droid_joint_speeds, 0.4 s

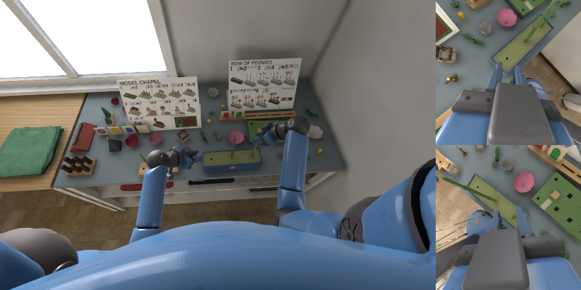R joints 15 4 108 30 -97 -53, 510 -218 236, 33 42 -84, 72 -69 -6, 34. L joints -7 -8 107 34 -71 -50, 470 52 189, 39 -57 -72, -81 -59 4, 27. Torso joints 817. Base. Camera 96 -6 945, 49 -4 -87, -9 -100 0

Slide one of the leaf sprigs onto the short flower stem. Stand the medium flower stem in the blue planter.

[-0.75, 0.45, -0.27, -0.65, 0.02, 1.07, 0.64, 0.85, -0.14, 0.27, 0.23, -0.41, -0.25, 0.71, 0.000, 0.000, 0.000, 0.000]
